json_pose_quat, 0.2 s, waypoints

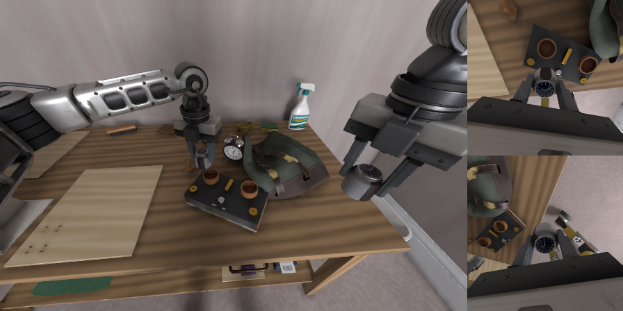R 343 -165 1109, 0 1 -100, -64 -76 0, 46. L 470 166 1003, -1 0 -100, -11 -99 0, 45. Base. Head 10 40. Camera 124 15 1313, 75 13 -64, 17 -99 0
{"right": {"position": [0.343, -0.165, 1.109], "rotation": [0.003, -0.939, 0.343, 0.001], "gripper": 0.046}, "left": {"position": [0.470, 0.166, 1.003], "rotation": [0.001, 0.998, -0.055, -0.004], "gripper": 0.045}, "base": [0.000, 0.000, 0.000], "head": [0.173, 0.699]}

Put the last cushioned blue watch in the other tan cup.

{"right": {"gripper": 0.042}, "left": {"position": [0.504, 0.167, 0.966], "rotation": [0.000, 0.985, -0.175, 0.001], "gripper": 0.041}}
